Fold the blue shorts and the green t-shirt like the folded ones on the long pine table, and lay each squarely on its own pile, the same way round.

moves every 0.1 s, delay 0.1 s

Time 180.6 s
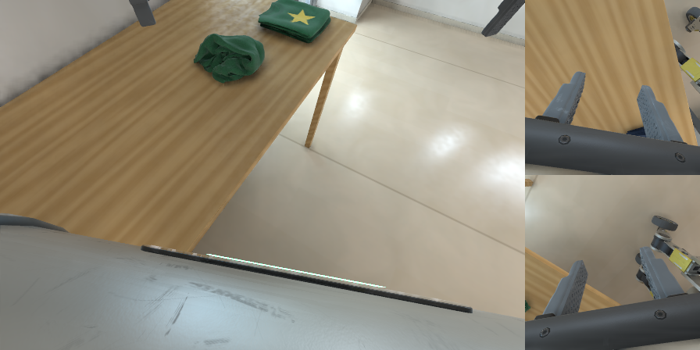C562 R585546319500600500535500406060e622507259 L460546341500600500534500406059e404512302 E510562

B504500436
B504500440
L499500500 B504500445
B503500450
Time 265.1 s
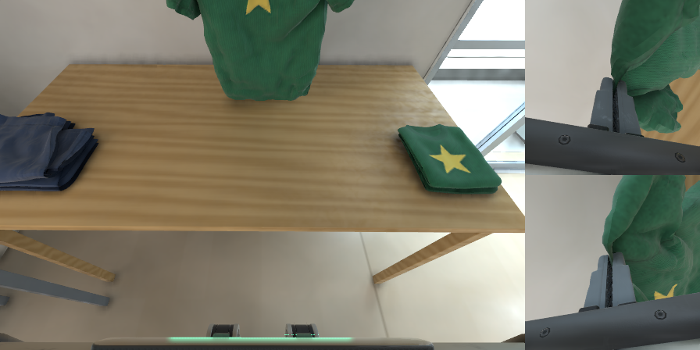C554 R540523407501555583500583445003e577512303 L467523408501555583499583445003e431514304 E500554

R500531468496500500500 L499531468496500500500
R499531467496500500500 L500531467496500500500
R500530468496500500500 L499531468496500500500
R500530470496500500500 L500529470496500500500
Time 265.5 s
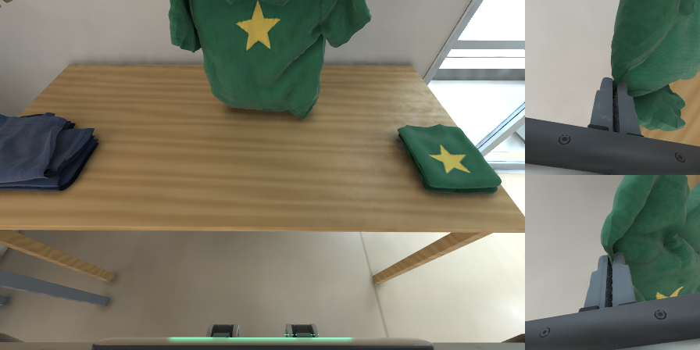C554 R540536394501559581500581441003e589518300 L467536395501559580499580441003e418520300 E500554

R500530471496500500500 L500529471496500500500
R499530472496500500500 L500529471496500500500e483509491
R499529472496500500500 L499529472496500500500e486507492
R500528471496500500500 L499529472496500500500
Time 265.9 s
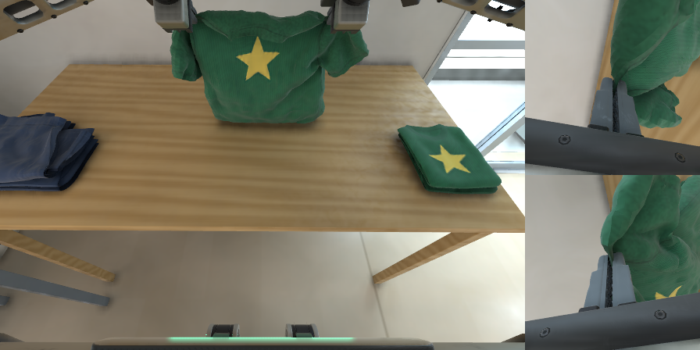C554 R540549382501563577500577437003e597523296 L467549383501564577500577436003e410526297 E500554

R500529471496500500500 L500529471497500500500
R500527471497500500500 L500527471497500500500
R499528470497500500500 L500528470496500501500
R500528471497500500500 L499528471496500500500
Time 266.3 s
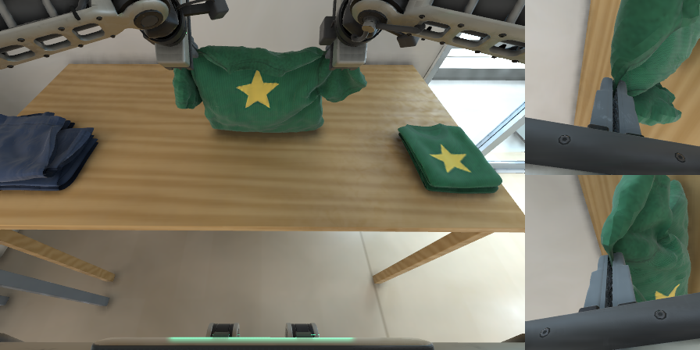C554 R540560369501567574500574433003e602527293 L467560370501567574500574433003e404529293 E500554

R500528471496500500500 L500528471497500500500
R500527470496500500500 L500528470497500500500
R500527469496500500500 L500527470496500500500
R500528469496500500500 L499527470495500500500e494508493
